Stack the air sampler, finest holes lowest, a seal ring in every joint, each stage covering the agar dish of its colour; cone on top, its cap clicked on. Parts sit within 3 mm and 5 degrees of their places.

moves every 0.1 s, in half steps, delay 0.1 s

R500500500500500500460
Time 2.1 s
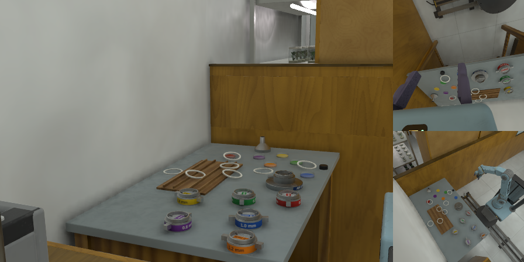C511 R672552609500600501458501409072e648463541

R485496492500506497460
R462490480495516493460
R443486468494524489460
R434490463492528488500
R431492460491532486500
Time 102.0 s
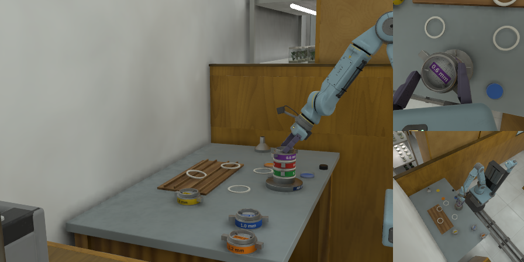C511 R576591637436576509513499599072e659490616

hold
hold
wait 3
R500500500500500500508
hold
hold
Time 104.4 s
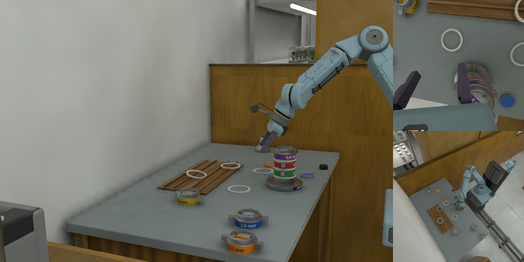C511 R553588625448585506511499599072e651502638

R434564462498496482500
R445570469498498485500
R452576473499498486500
R459578477499498486500e426566501
R471564482500498492500e448554501
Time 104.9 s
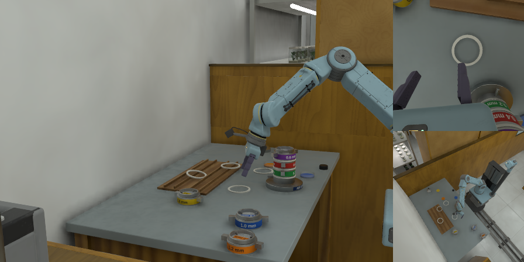C511 R537608616462593504508499600072e625519640

R481548488500500494500
R490526493500500497500
hold
hold
hold
R500514500500500500460
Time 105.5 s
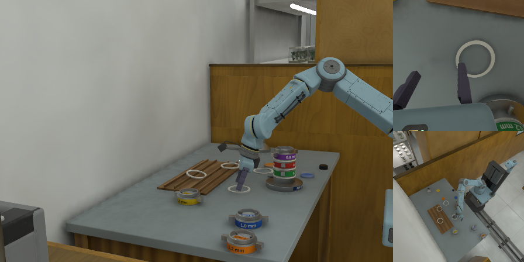C511 R533616614466594503508499600072e616528640

R500530500500500500460
R500536500500500500460
R503528500500500500460
R501520501500500500471
R500516500
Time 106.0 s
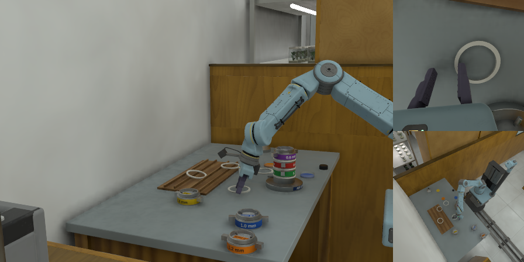C511 R533623614466594503508499600033e614531640

hold
hold
hold
R500500500500500500482
R500500500
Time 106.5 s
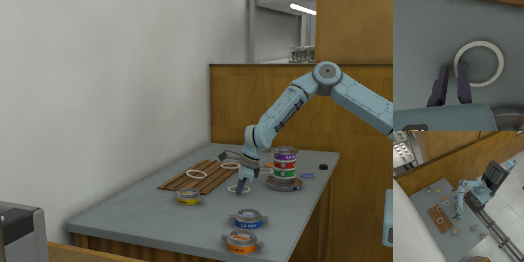C511 R533625614466594503508499600018e613532640

hold
hold
hold
hold
R500490500
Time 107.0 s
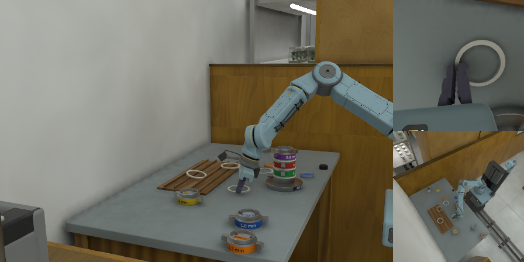C511 R533625614466594503508499600005e613532640

R501476501
R506458503
R511444502497500500500
R524424503497502500500
R536408505497502500500e559448510
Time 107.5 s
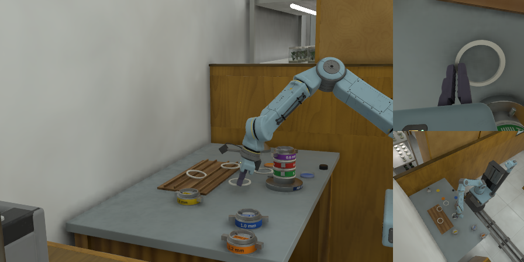C511 R535616615466594503508500600005e617527640

R544402508494502500500
R550406510494502500500
R556408510496502499500
R563410511496502499500
R572420513494502500500
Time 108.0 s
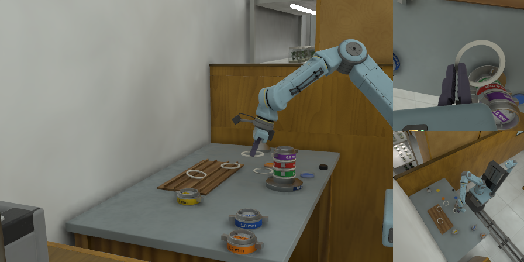C511 R549588617465594499510504599005e641509641

R580436515494502500500
R587476517496502499500e586474518
R587512517496502499500e575492533
R566536513494502500500e550502526
R540542506e522504514
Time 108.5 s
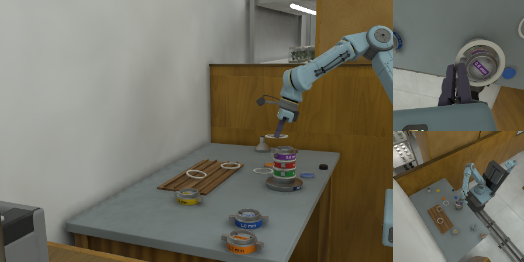C511 R569579621465594496512508599005e660502644

R517528502e505504507
hold
hold
R499500501
hold
hold
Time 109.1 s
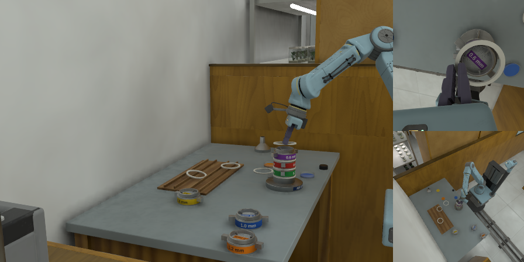C511 R574585621465594495512510599005e663503646

hold
R499500501
hold
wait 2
R500508500
R500516500
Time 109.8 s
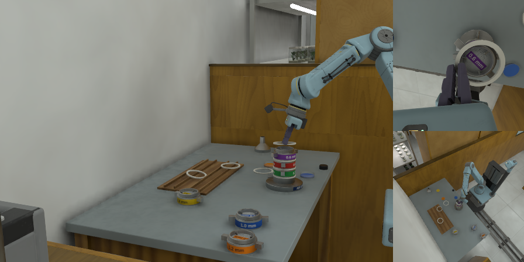C511 R574585622465593495512510599005e663503646

R501518499
R500514497501502501500
R500512497
R500508497500500500500
R500504500
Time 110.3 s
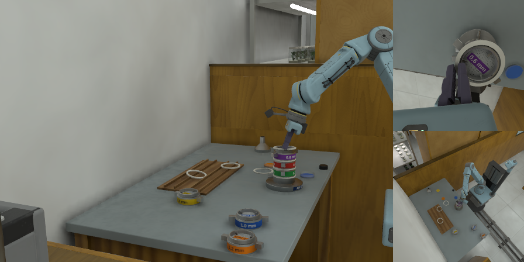C511 R574589621464593496513509599005e661503645

hold
hold
R500500500500500500510
hold
hold
hold
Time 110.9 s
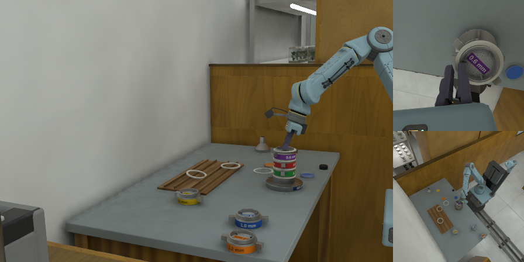C511 R574590621465593496513509599013e661503646

hold
R500500503
R500500506
hold
hold
hold
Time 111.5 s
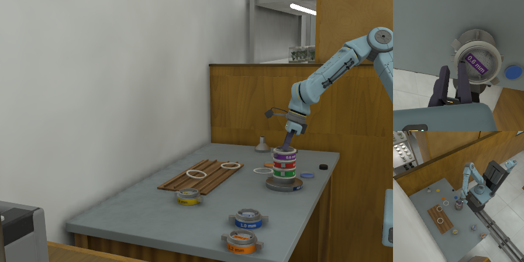C511 R574590622465593496513509599016e661503646

hold
R500488500500500500540
R502476504500500500540
R507476525500504500540
R511486550501510499537
R516494578501516499500
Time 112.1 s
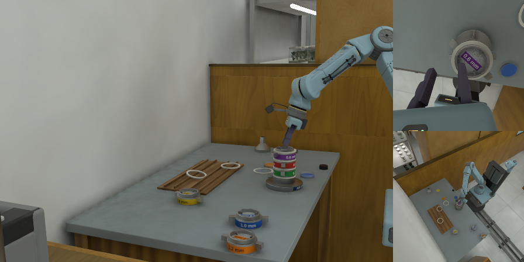C511 R575586626465593497515509598047e664503646

R521502597503520500500
R526508606503524500500e535510524
R524512608503526500500
R523516609503526500500
R524518608501528499500
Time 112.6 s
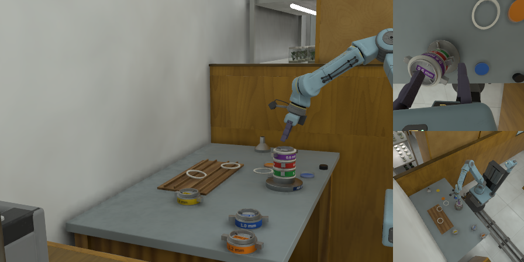C511 R581587653465594506535507593064e672504651

R526520609503528497500
R526522609504530498500
R525524603503530500500
R524528605503530500500e502524528
R524530608503530497500e498530533
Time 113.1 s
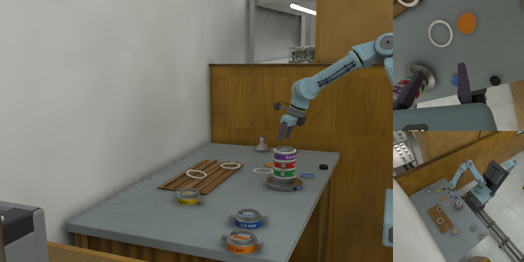C511 R588593682470594517560505580064e675508657

R525532603503528497500e493530532
R524534602504528498500e490532532
R524538602503528497500
R524542602503528497500
R522544598501526499500
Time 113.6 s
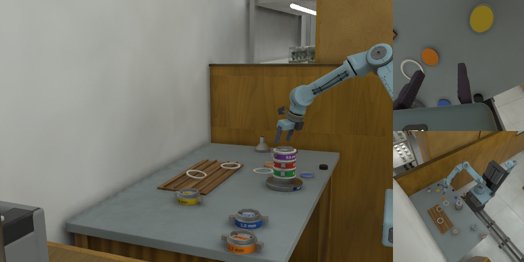C511 R595603711478594526579502561064e673518666

R522548595501524499500
R522550589501522499500
R517544571503516500500
R511536553503512500500
R504520528e497526516
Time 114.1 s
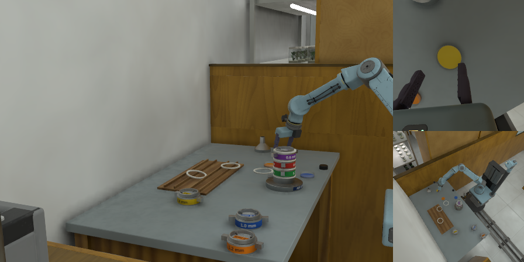C511 R601615734485594531590500544064e670531676

hold
R500500500500500500500
hold
hold
R499512499
R499522499
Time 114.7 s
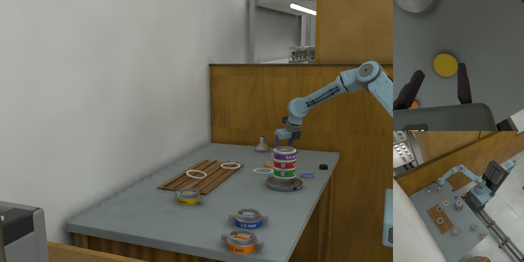C511 R602617736486594531590500543064e669534678

R499526499
R500522500
R500516500
R500512500
hold
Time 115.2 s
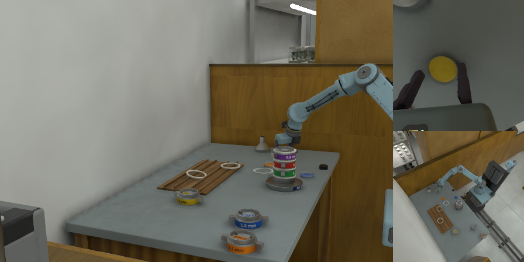C511 R602622736486594531590500543064e668536679

hold
hold
R500500500
hold
R500500500500500500489
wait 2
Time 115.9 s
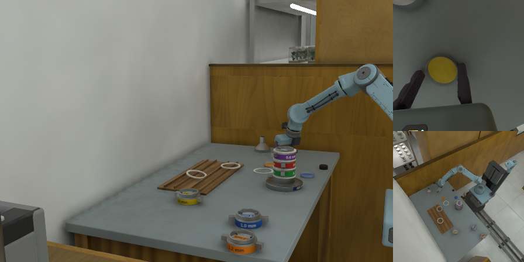C511 R601623736486594531590500543063e668537679

hold
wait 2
R500490500
R498478496
R495474479500498500500
R491476457500494500500
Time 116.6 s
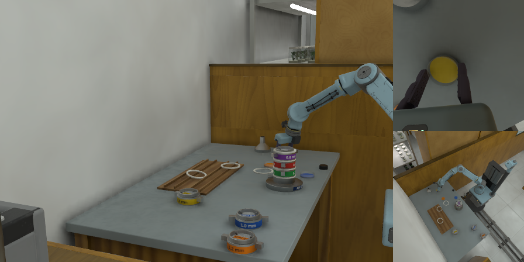C511 R601621736486594531590500543054e668536678

R485470436500490500500
R481464419500488500500
R479460409500486500500e502446462
R481458408500486500500e504448460
R481458410499486499500e503450457
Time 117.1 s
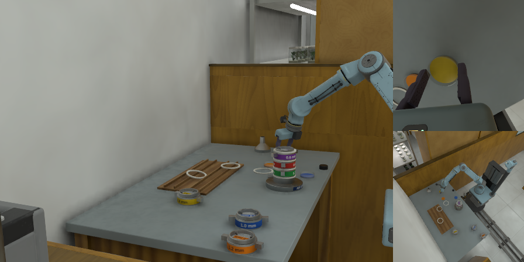C511 R597612718483594530586500551054e669523670

R479454409499484499500e502452456
R479452409500482500500e503454455
R481452410500482500500
R480454412500482500500
R478454411500484500500
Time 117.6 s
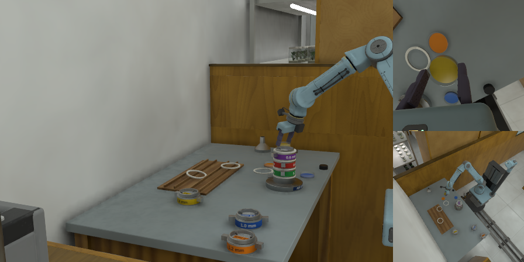C511 R591598691478594527576499565054e669508655

R479454409497484500500
R479454409497482500500
R481458410500482500500e505474459
R479460406500484500500e501476460
R479466406499486499500
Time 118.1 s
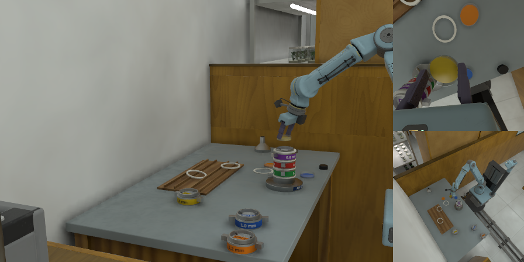C511 R586587668474594523565499576054e670500644

R479472403500484500500
R479486403500486500500
R480498412499488499500
R483512429499490499500
R489520450500494500500
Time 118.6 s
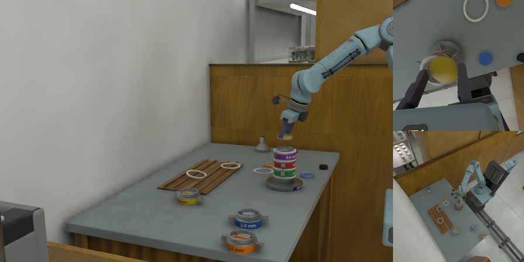C511 R580582642472594519555499584054e667495633

R494514473
R498504493499498501500
R501500501
R500500500500500500500
R500500500
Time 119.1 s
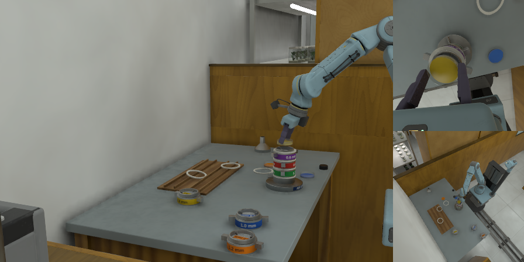C511 R579584635471594518552500586054e664494631

hold
R501502501
R500510500
R500518500
R499518499
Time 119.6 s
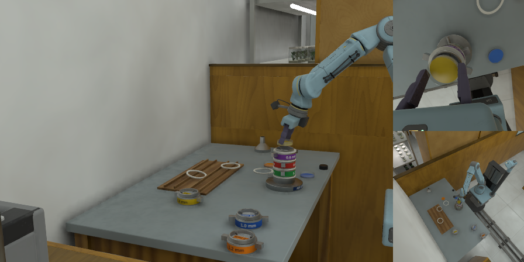C511 R579585635471594518552500585054e663495631

R499516499e492508512
R500512500
R500510503
R500504500
hold
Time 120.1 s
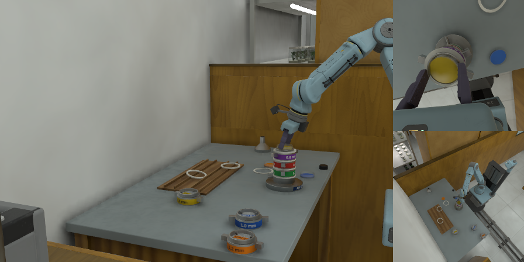C511 R579589635471594518552500585054e661496633

hold
hold
R500500500500500500508
hold
hold
hold
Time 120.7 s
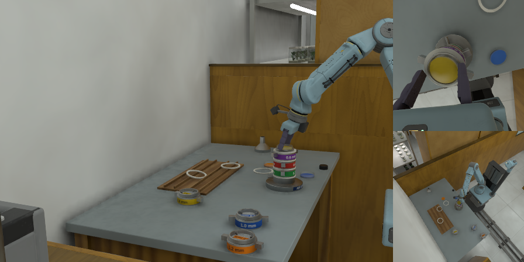C511 R579589635471594518552500585062e661496633

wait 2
R501484501500500500510
R500470503
R486464498501498501500
R465470488503494503500
R439482478503492505500
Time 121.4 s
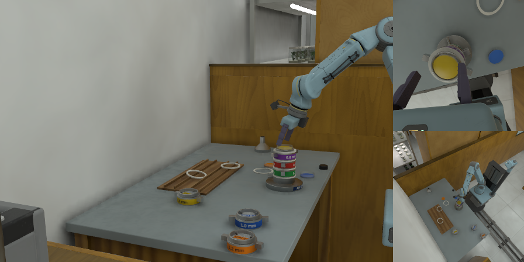C511 R577583635470594519551499586072e662495632

R418498472502490507500
R408514468503488508500
R405524466505486510500e419540516
R407530465505486510500e420544514
R408534468503484511500e420546509
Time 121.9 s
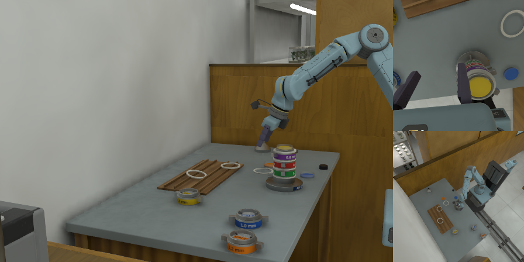C511 R557584628463591518542500591072e647502635

R407538465505484512500e422548503
R410540465505484512500e425552500
R410542465505484512500e426554498
R410542468504484514500
R412542469502484513500
